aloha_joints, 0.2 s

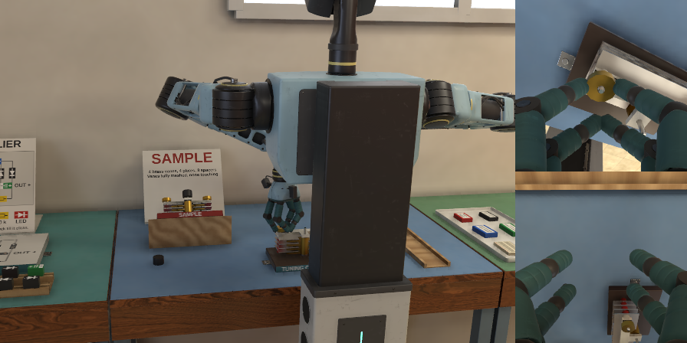R joints 61 76 -78 133 -104 78 56, 344 -241 158, 0 9 -100, -100 -1 0, 50, tips 18 -33 131, 19 33 131, -19 33 131, -19 -33 131. L joints 89 28 -120 127 -106 64 36, 274 60 97, -8 -4 -100, 42 -91 0, 19, tips 18 18 130, 19 -18 131, -19 -5 126, -19 5 126. Torso joints 758. Base. Camera -1187 434 666, 95 -19 -26, -19 -98 2
[1.559, 0.490, -2.093, 2.211, -1.844, 1.109, 0.630, 0.17, 0.018, 0.018, 0.130, 0.019, -0.018, 0.131, -0.019, -0.005, 0.126, -0.019, 0.005, 0.126, 1.060, 1.332, -1.357, 2.319, -1.807, 1.370, 0.979, 0.45, 0.018, -0.033, 0.131, 0.019, 0.033, 0.131, -0.019, 0.033, 0.131, -0.019, -0.033, 0.131, 0.758, 0.000, 0.000, 0.000]

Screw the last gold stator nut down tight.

[1.635, 0.445, -2.156, 2.211, -1.785, 1.096, -0.044, 0.04, 0.019, -0.007, 0.119, 0.019, 0.017, 0.111, -0.019, 0.016, 0.114, -0.019, -0.015, 0.113, 1.060, 1.332, -1.356, 2.321, -1.807, 1.370, 0.980, 0.45, 0.018, -0.033, 0.131, 0.019, 0.033, 0.131, -0.019, 0.033, 0.131, -0.019, -0.033, 0.131, 0.758, 0.000, 0.000, 0.000]
